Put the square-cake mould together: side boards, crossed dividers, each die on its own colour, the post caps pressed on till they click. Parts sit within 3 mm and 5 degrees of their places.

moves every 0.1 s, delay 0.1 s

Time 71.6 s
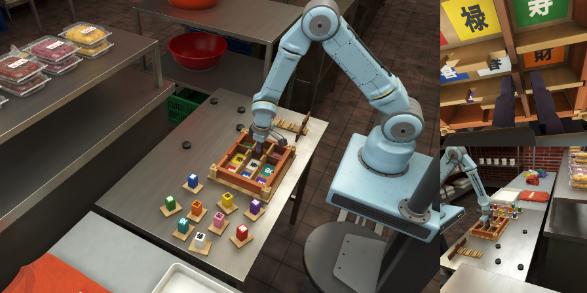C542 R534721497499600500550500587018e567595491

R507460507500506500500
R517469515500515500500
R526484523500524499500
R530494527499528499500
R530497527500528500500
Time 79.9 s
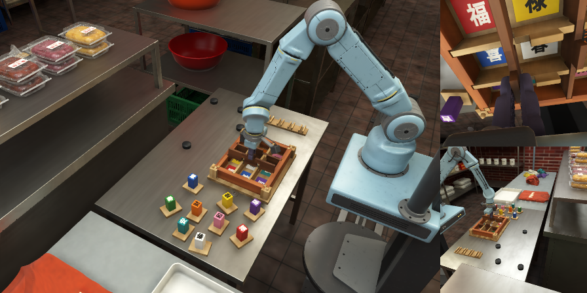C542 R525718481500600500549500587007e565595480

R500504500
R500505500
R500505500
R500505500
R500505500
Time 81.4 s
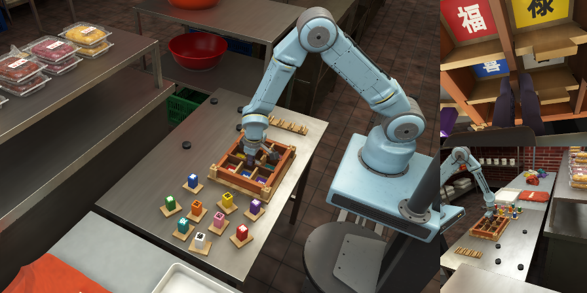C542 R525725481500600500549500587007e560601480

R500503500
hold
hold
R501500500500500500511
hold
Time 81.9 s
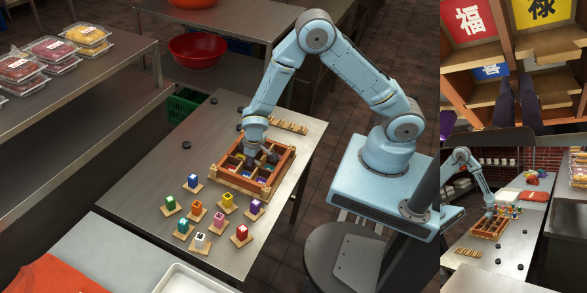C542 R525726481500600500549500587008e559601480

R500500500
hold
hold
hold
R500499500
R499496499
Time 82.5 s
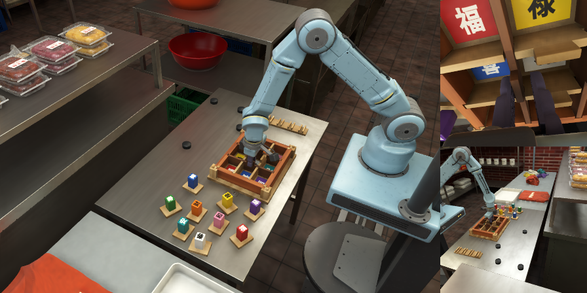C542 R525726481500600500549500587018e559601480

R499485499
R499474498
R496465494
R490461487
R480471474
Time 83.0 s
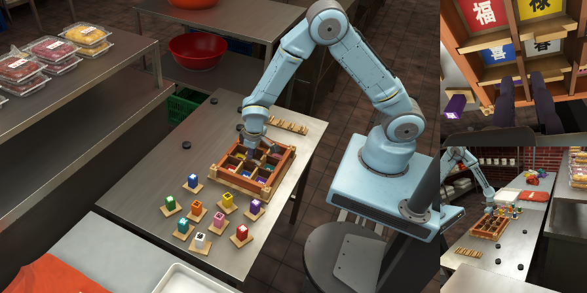C542 R522710476499600500549500587018e567592478

R470486462500500501515
R466497457
R466499455501500501500
R466501455
R466503455
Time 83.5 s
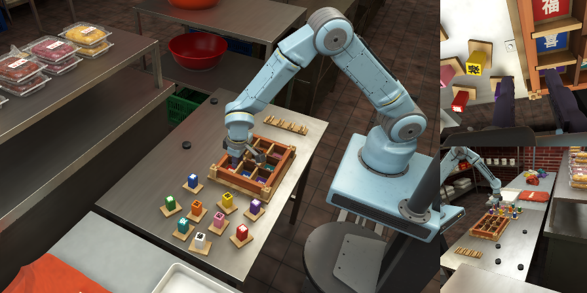C542 R506708454498600501549500587033e562597463

R466504457500500501500e484523478
R466504456
R466505456501500501500
R467505456
R467506457500499502500
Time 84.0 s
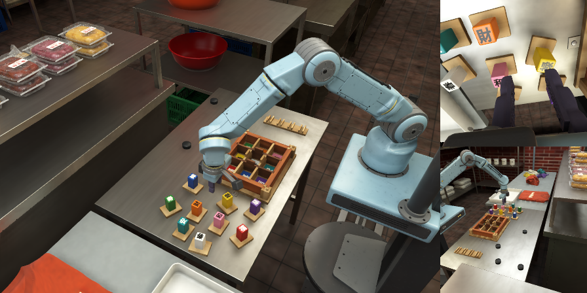C542 R486710427497600502549500587033e554612448

R467507458500499502500
R471508463
R475508468
R482507477500500501500
R489506485
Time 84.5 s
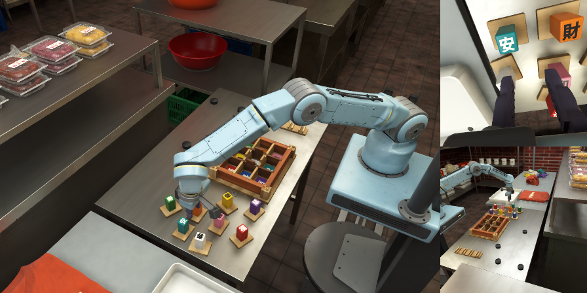C542 R474714411496600502549500587033e547632437

R494504493
hold
hold
hold
R493506505500501500500
R486512509
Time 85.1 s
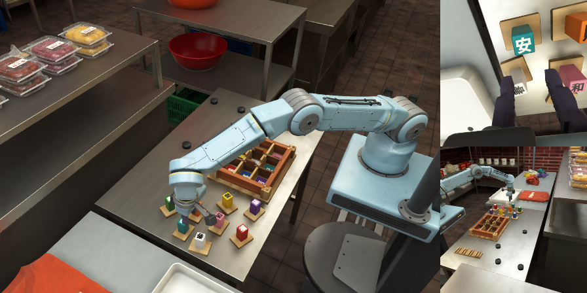C542 R473715409495600502549500587033e546637436

R487521509500501500500
R492524505
R497521503
R499516503
R501507502
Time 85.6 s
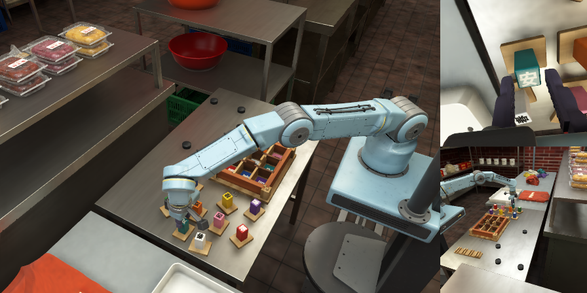C542 R468725413496600502550500587033e543648437

hold
hold
R500500499500500500482
hold
R500500500
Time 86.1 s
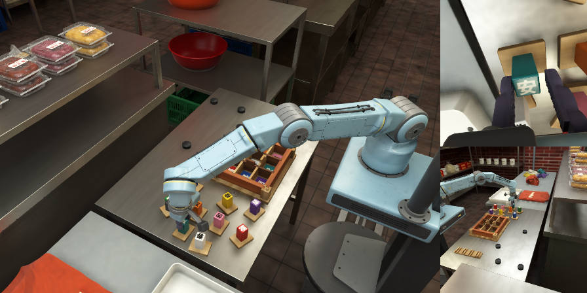C542 R468727413495600502550500587027e543648437

hold
hold
hold
hold
hold
R500488500
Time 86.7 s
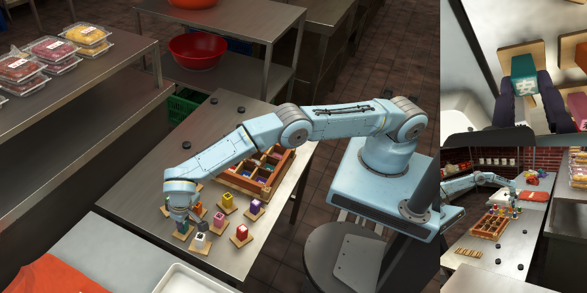C542 R468726413495600502550500587025e543648437

R501475501
R509464507
R517461515
R526465523
R532474529
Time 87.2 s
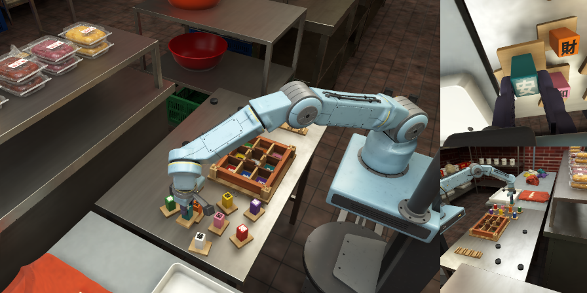C542 R475709419495600502550501587025e548626441

R536482532
R539486534
R540491536
R541494536
R542496536
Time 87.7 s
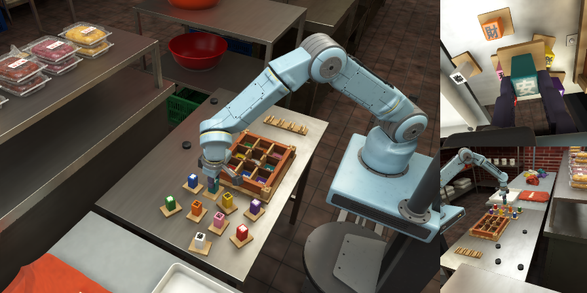C542 R495703438495600502550501587025e560602453

R541497536
R541500537
R541501536500500500500
R542502536
R542503536
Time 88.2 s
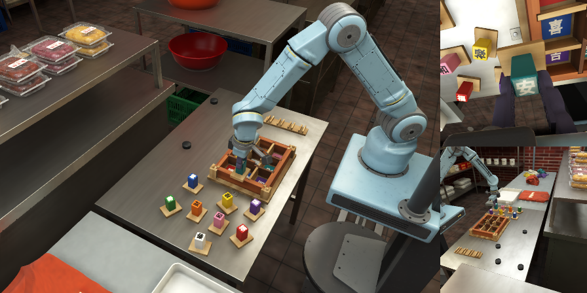C542 R518703458494600502550501587025e571588464

R540504535
R539506535
R536507531
R531507526
R523506519
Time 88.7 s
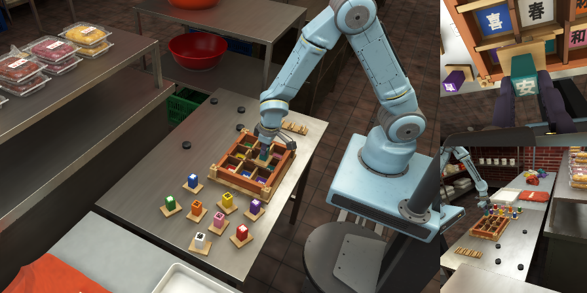C542 R537706476495600502550501587025e578583474

R515506513
R507504507
hold
hold
R500500499500500501500
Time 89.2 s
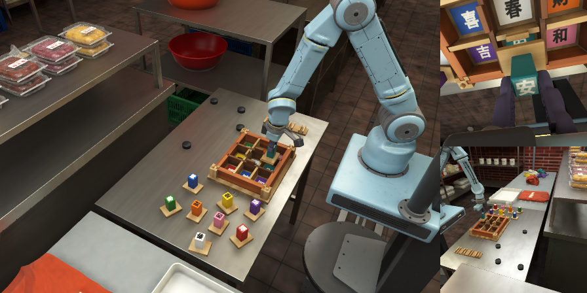C542 R541708480495600503550500587025e578583477

R500500500
hold
hold
hold
R500508499500500499500
R500516499
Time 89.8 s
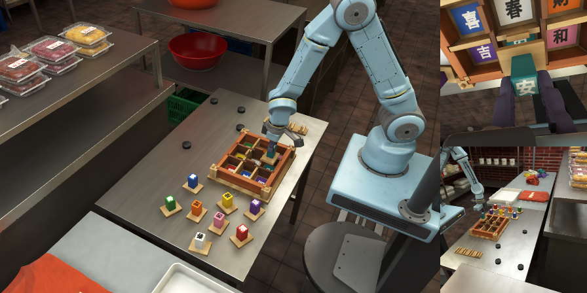C542 R541708480494600502550501587025e577584476

R499521500500500499500
R500522500
R500522500
R501519500
R501515500
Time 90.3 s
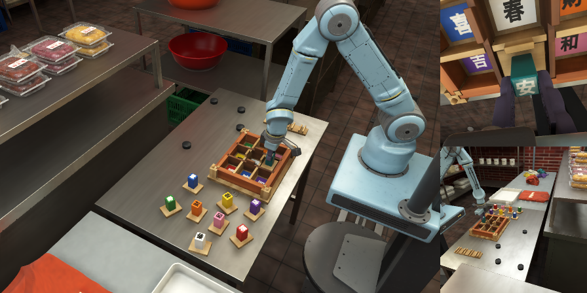C542 R541720480495600502550500587025e568592476

R500511500
hold
R500501500
hold
hold
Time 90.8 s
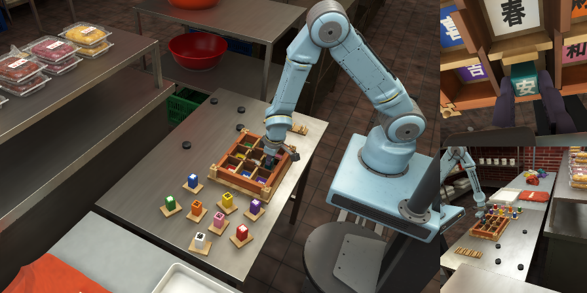C542 R541724480495600502550500587025e565594476

R500500500500500500510
R500500500500500500509
hold
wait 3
R500499499
R499496499
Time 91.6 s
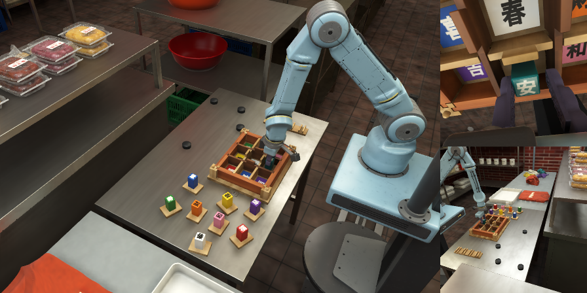C542 R541724480495600502550500587034e565594476

R500487499
R499478499
R497470493500501500500
R494468485500503500500
R489478470500505499500e513488483
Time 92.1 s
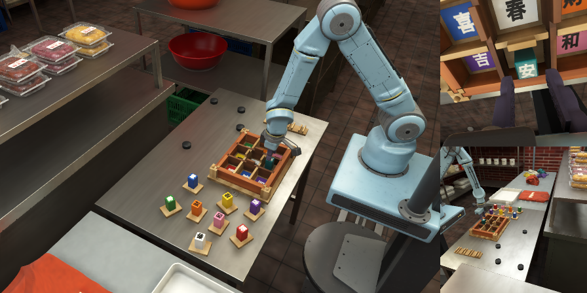C542 R540711476495600503551500586034e575585473

R484492459499506499500e499499476
R482499453499507499500e493505470
R482500451499508499500
R482502452499508500500
R482503453499507500500
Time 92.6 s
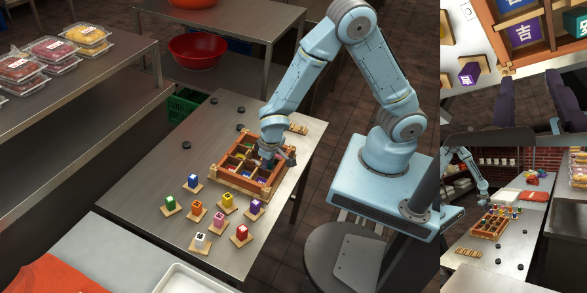C542 R532709454497600502562500579034e573588458

R482502452500507499500
R482503452500507499500
R482504452499507500500
R482504453499508500500
R482505454499508499500
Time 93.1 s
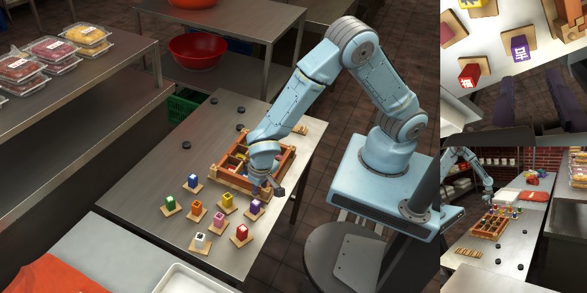C542 R523710427498600501572500570034e570595440

R483506454499507499500
R485506461500506500500
R488506468500505500500
R491506477499503500500
R494505486499502500500
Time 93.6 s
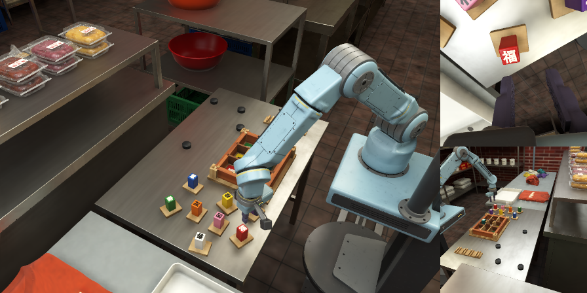C542 R515713406500600500579500561034e568605428

R498503493
hold
R500500500
hold
R499501501
R495507506
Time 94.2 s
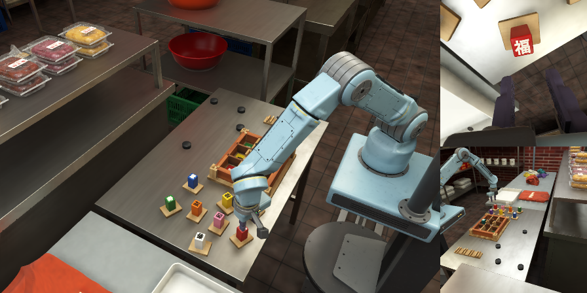C542 R514714403500600500580500560034e567606427

R491514511
R492522510
R496524506
R500521503
R502515503
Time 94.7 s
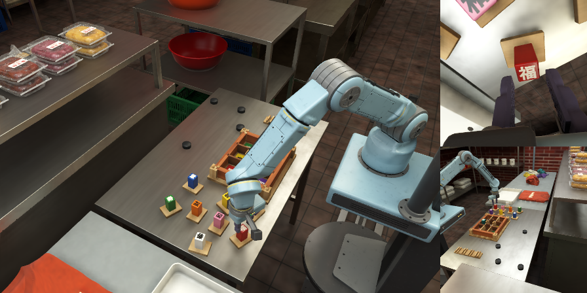C542 R511725407500600500580500560034e561613428

R502508502
hold
hold
R500500500500500500481
hold
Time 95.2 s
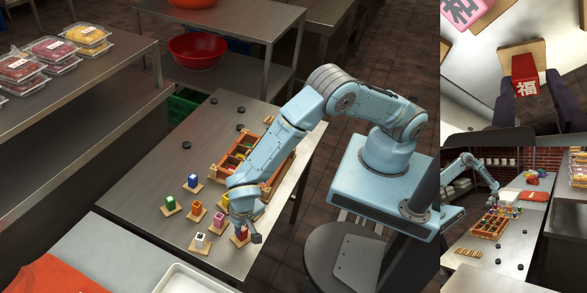C542 R512727408500600500580500560028e561614428

hold
hold
hold
hold
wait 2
R500490500
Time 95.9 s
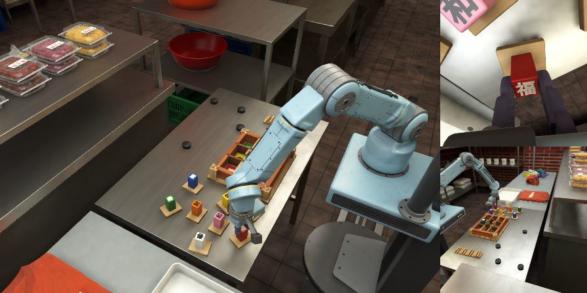C542 R512727408500600500580500560025e561614428

R499479503
R499469514500498500500
R498467527500496500500
R498471538500494500500
R498478543500492500500
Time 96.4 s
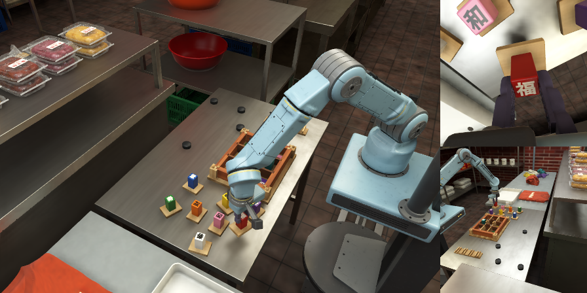C542 R511714416500600499578501563025e565603437

R497485547500492500500
R497489549500492500500
R497491550501492500500
R497493550501492500500
R497495551500491500500
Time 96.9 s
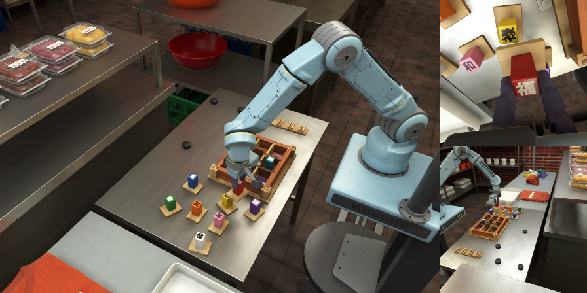C542 R509706442499600500567500574025e565596454

R496497550500491500500
R497499550500492500500
R497500547500492500500
R497502542500493500500
R498503533500495500500
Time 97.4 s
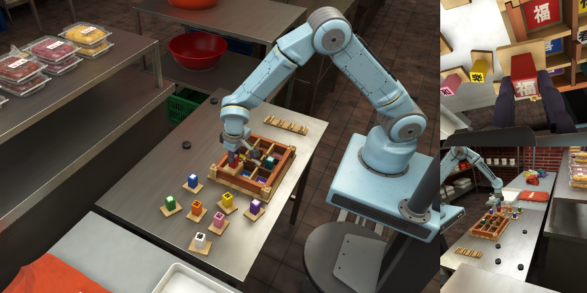C542 R507706469499600500554500584025e563596472

R499504523500496501500
R499505515
R499504508501499500500
hold
hold
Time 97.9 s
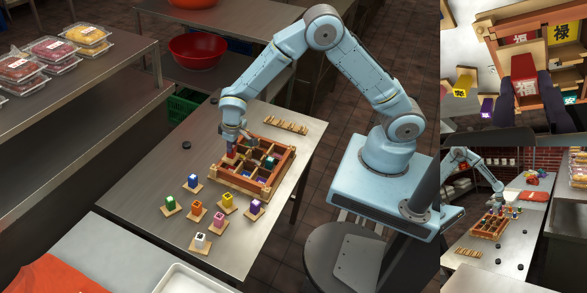C542 R506708479499600501550500587025e562597476

hold
R501508499499500499500
R501516499
R500521500
R500522500
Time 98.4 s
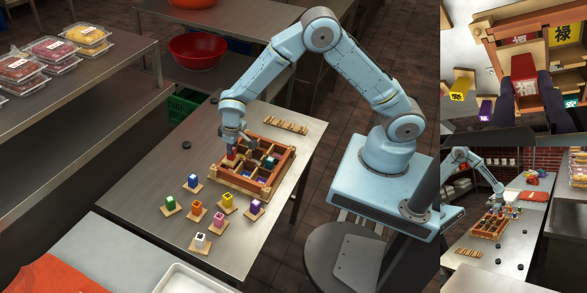C542 R506713478500600500550500587025e559600477

R500522500
R500520500
R500515500
R500511500
R500505500
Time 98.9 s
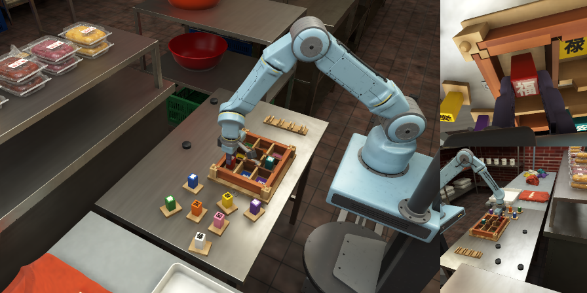C542 R506723479499600500550500587025e555606477

hold
hold
R500500500500500499510
R500500500500500499509
hold
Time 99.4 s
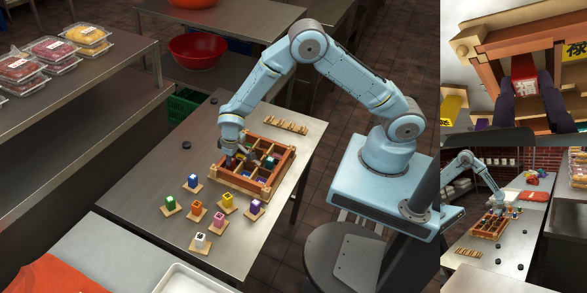C542 R506723478500600500550500587033e554607477

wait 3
R500499499
R500496499
R500487499
R498479498500498501500
R490475491499492501500
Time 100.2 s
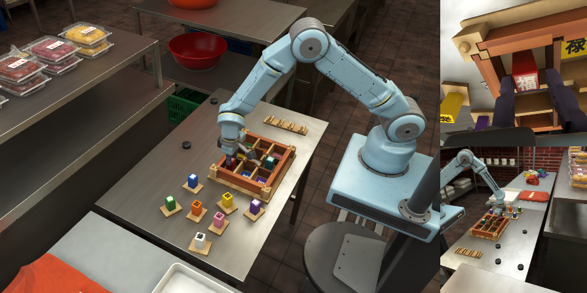C542 R506720478500600500549500587034e557603477

R481477482499485501500
R473485475499479502500
R469494470499474502500
R466499468499473502500
R467500467499473503500
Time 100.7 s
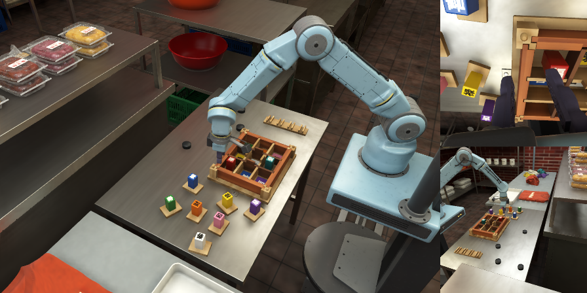C542 R494711466498600498516503599034e554607474

R466501467500472503500
R467503469500473503500
R467504468500473504500
R468504469500474504500
R471504473500477503500
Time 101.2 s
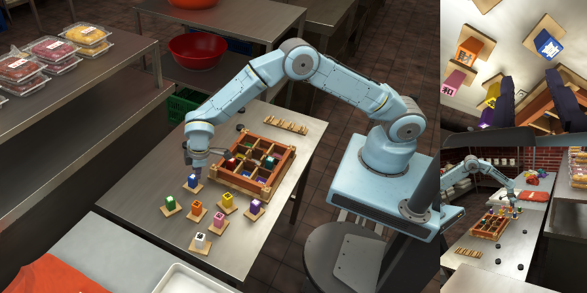C542 R474712446493600495460502592034e546621468

R476505478500481502500
R484506485500487502500
R490506489500492502500
R495504495500496501500
hold
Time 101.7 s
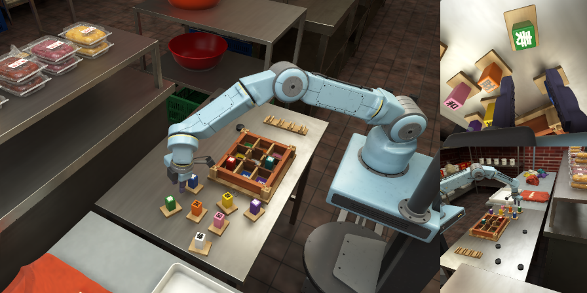C542 R466715438492599494440500580034e542632463

hold
hold
R491505496500501500500
R483511493500502500500
R484520492500502500500
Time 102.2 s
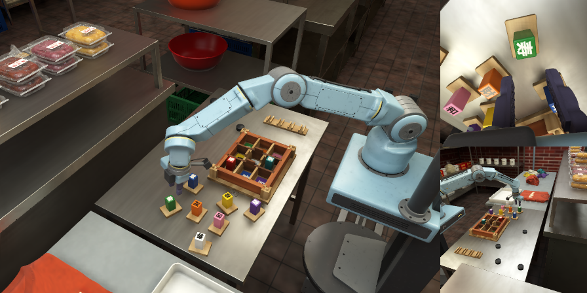C542 R462717437492599494441500581034e540638461

R490523494
R494521498
R496516500
R498508501
hold
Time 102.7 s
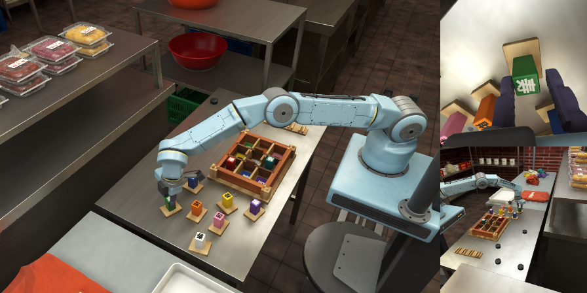C542 R459727436492599494442500581034e538649458

hold
R500499500500500500481
hold
hold
hold
